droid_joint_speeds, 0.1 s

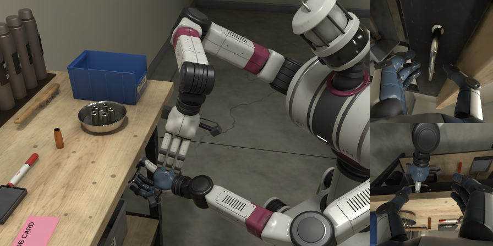R joints 153 33 73 102 -76 -92 19, 640 -174 212, 17 -18 -97, 71 70 0, 85, tips 0 -52 145, 23 51 146, 0 51 146, -23 50 146. L joints 90 -7 94 69 -13 13 76, 681 -333 51, 45 -88 -13, 10 -10 99, 48, tips 0 35 145, 23 -41 147, 0 -31 147, -23 -31 147. Torso joints 57. Camera 1076 556 861, -45 -70 -55, -84 54 0

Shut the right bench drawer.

[0.00, 0.00, 0.00, 0.00, 0.00, 0.00, 0.00, 0.32, 0.000, 0.000, 0.000, 0.000, 0.000, 0.000, 0.000, 0.000, 0.000, 0.000, 0.000, 0.000, 0.00, 0.54, -0.06, 0.87, 0.07, 0.33, -0.03, 0.53, 0.000, -0.026, 0.005, 0.000, 0.000, 0.000, 0.000, 0.000, 0.000, 0.000, 0.000, 0.000, -0.001]
